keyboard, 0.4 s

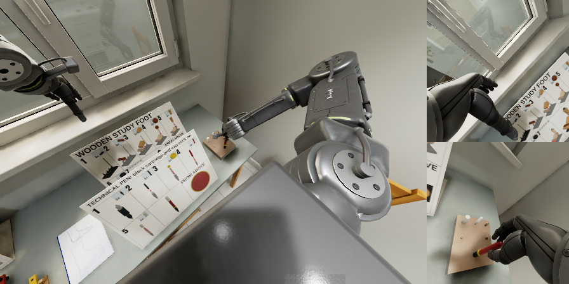R 62 571 425, 1 100 -1, -11 2 99, 20, tips 12 23 105, 20 56 106, 5 55 105, -8 34 55, -18 33 50. L -362 263 295, 0 100 0, 59 0 -81, 81, tips 13 10 103, 18 -89 104, 3 -90 105, -11 -90 102, -24 -88 86. Base. Head -36 55. Camera 706, 0 82 57, 100 0 0

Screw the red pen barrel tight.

R> r1 q38
